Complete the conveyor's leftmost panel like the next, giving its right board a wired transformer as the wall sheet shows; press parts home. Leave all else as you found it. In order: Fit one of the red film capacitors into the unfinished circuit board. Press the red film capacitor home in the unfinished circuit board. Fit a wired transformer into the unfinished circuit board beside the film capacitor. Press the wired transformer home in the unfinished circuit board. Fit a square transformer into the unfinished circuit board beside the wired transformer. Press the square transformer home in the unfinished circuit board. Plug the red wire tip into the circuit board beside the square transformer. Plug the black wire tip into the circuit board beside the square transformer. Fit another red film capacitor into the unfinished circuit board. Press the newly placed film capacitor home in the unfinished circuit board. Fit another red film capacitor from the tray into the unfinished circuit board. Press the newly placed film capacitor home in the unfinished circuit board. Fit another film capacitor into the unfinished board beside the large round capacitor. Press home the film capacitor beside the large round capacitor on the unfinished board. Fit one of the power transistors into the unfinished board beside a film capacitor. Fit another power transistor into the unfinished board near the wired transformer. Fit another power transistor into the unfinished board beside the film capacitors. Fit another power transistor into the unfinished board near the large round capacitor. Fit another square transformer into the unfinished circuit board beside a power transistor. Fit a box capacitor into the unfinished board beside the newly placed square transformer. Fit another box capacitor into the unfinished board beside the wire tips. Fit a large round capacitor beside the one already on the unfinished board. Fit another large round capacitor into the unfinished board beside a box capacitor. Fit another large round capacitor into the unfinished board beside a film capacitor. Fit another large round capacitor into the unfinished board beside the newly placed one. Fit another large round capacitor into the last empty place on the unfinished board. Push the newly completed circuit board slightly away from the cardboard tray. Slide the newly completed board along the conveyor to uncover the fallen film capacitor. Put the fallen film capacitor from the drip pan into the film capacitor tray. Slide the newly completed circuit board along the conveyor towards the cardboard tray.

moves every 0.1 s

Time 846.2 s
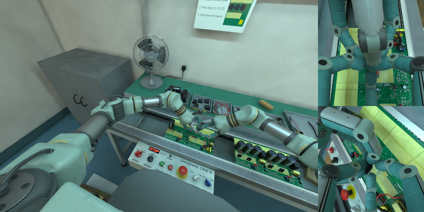C543 R561635346430569516567572484017t500483646i514508647m486508647e627581267 L558638348566571474500465406011t500516632i513492632m493496632e462587332 E522542

Rt500504501i495497500m505497500
Rt500505501
Rt500506500i495497500m506497500
Rt500505499i495497499m505497499
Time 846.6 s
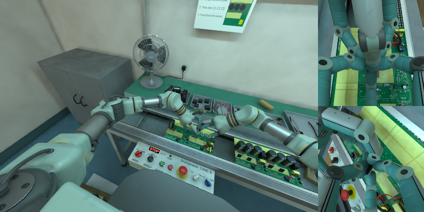C543 R561635346430569516567572484009t500487648i510507647m490506647e627581266 L558638347566571474500465406010t500516632i513492632m493496632e462587332 E522542

Rt500501499i494496499m506497499
Rt500503499m503498499 Li499504499m501501499
Rt500509496i493495496m508495495
Rt500515493i489492492m513492491
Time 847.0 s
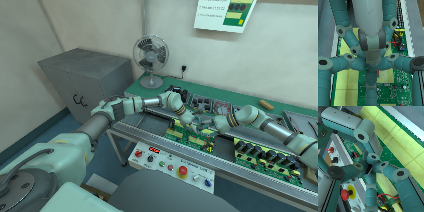C543 R561635346430569516567572484005t500487648i507505647m492505648e627581266 L558638348566571474500465406010t500516632i513492631m493496632e462587332 E522542

Rt500518491i486490489m518489488
Rm517489488
Rt500516492
Rm516488488
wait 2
Ri489490491 Lt500498498i500502499
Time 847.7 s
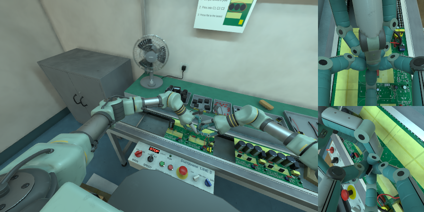C543 R561635346429569516567572484002t500488647i505504646m493505647e627581266 L558638347566571474500465406010t500516632i513492631m493496632e462587332 E522542

Lt500501500i499500500m500499500
Lt500502500i501499500m499499500
Ri489490492m515487489 Lt500503500i503499500m497498500
Lt500504500i504498500m496498500
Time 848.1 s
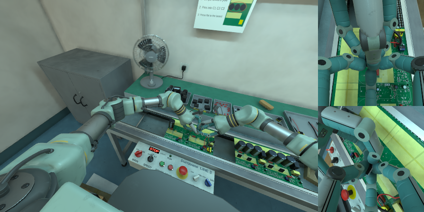C543 R561635346429569516567572484002t500488647i505504646m494505647e627581266 L558638348566571474500465406013t500518632i514491631m492495632e462587332 E522542

Lt500507500i507497501m490494501
Lt500507500i507496501m490494501
Li503499501
Lt500499500
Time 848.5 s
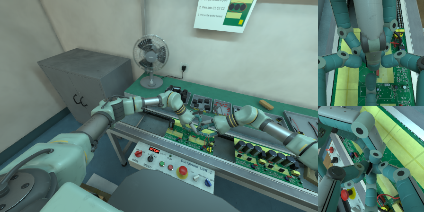C543 R561635346430569516567572484002t500488647i506504646m494504647e627582266 L558637348566571474500465406031t500526632i521488632m482489632e462587332 E522542

Lm498499500
Rm514486489 L500500498
L498498499i499500500
L494494501t500508500i507496500m492496500
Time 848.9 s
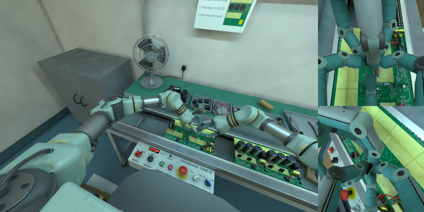C543 R561635346430569516567572484002t500488647i506504646m493504647e627582266 L557637348566571474500465406029t500523632i520489632m481489632e462587332 E522542

L492491502t500510501i509495501m491495501
L490489503
Rt499517491i490490492 L488488503t500504501
L489488503
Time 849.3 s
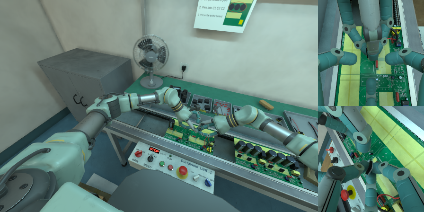C543 R561635346430569516567572484002t500488647i506504646m493504647e627582266 L554633349566571474500465406048t500533633i528484633m473484633e458585333 E522542

L491490502
L495494501
Rt499517491i491491493m514486488
hold
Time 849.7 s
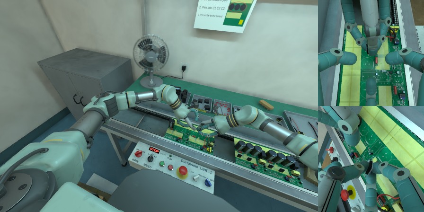C543 R561635346430569516567572484002t500488647i506504646m494504647e627582266 L551630350566571474500465406049t500533634i529484633m472484633e456583333 E522542

hold
hold
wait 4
R499498498503492494500t499517491i492491494m513485489 L490500493510507501500t500495499i495502499m504502499
R496496497505485489500 L480498487519514503500
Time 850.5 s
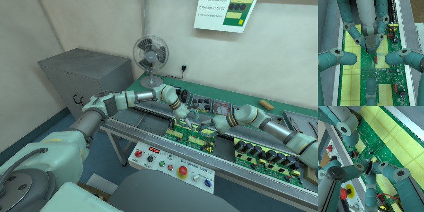C543 R561635346432572514571570489002t500488647i506504646m493504647e626581267 L549630349564573476496471404046t500531633i527485633m473485633e454582333 E522542

R493493496507479485500 L472497483525520504500
R493494496506478485500 L472497482524521505500i497502500m503502500
R494493496506476485500 L472497482524522505500t500497500i500501500m501500500
R495494496505476486500 L473497482523523506500t500495499i497502499m503502499
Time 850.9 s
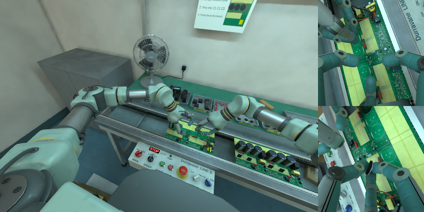C543 R559632344444583502582555516002t500488647i506504646m493504647e623572274 L538629344554583485471502404038t500527633i524487633m477486633e446575334 E522542

R494494496504475487500 L473497482522524507500t500499500i499500500m501500500
R493494495503475487500 L473497482521524508500t500498499i495502498m505503498
R493493495502475488500t499518490i493491494 L473497482520524509500t500501500i500500501m500500501
R494494495501475489500 L475497482519524509500
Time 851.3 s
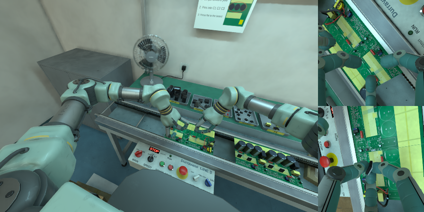C543 R556630343459591490580540545002t500488647i506504646m493504647e616563281 L527627338543590494442522421033t500525632i521488632m479488632e440567334 E522542

R494494495500474490500 L485497483520524507500i502499501m498499501
R494494495500474490500 L497498484521524505500
R494494494499473491500t499518490i494492495m513484488 L508498485522524503500
R494495494497473491500 L515498485522524503500
